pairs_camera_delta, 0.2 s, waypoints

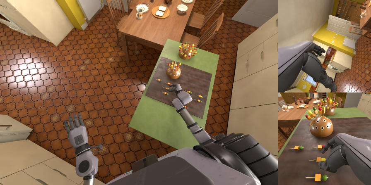R 281 -38 853, -51 1 86, 65 -65 39, 15, tips 15 26 124, 22 67 125, 5 44 74, -11 40 66, -27 38 59. L -355 186 549, -63 -27 73, -1 94 34, 96, tips 15 12 123, 26 -105 124, 5 -106 125, -16 -106 122, -40 -102 103. Base. Camera 840, 0 -31 -95

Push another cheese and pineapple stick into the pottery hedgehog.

R: position x=-6 y=+3 z=+13 rotation rx=-0.3 ry=+0.0 rz=+0.1 grip=+1 thumb thumb_x=+0 thumb_y=+0 thumb_z=+0 index index_x=+0 index_y=+0 index_z=+0 middle middle_x=+0 middle_y=+1 middle_z=-1 ring ring_x=+0 ring_y=+1 ring_z=-1 little little_x=+0 little_y=+0 little_z=+0 | L: position x=+0 y=+0 z=+0 middle middle_x=+0 middle_y=+0 middle_z=+0 | base forward=+0 left=+0 turn_left=+0.0
